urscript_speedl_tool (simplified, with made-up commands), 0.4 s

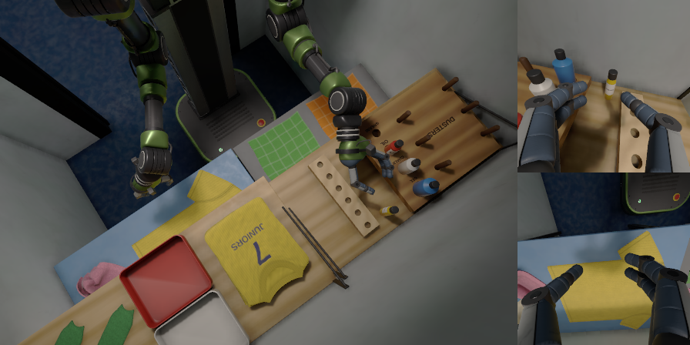R -351 1175 174, 0 100 0, 82 0 57, 60, tips 0 -39 145, 12 38 146, -12 38 146. L 323 942 155, 65 37 -66, -71 0 -70, 47, tips 0 33 145, 12 -31 146, -12 -32 147. Base. Camera 1376, 0 98 19, 100 0 0

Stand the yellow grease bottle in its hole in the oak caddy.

right: speedl(in_tool([0.000, 0.000, 0.000, 0.00, 0.00, 0.00]), a=5)
right: rq_move(134)
right: set_thumb([0.000, 0.000, 0.000])
right: set_index([0.000, 0.000, 0.000])
right: set_middle([0.000, 0.000, 0.000])
left: speedl(in_tool([-0.041, 0.030, 0.165, -0.02, 0.02, 0.01]), a=5)
left: rq_move(160)
left: set_thumb([0.000, 0.000, 0.000])
left: set_index([0.000, 0.000, 0.000])
left: set_middle([0.000, 0.000, 0.000])
set_base([0.000, 0.000, 0.000])
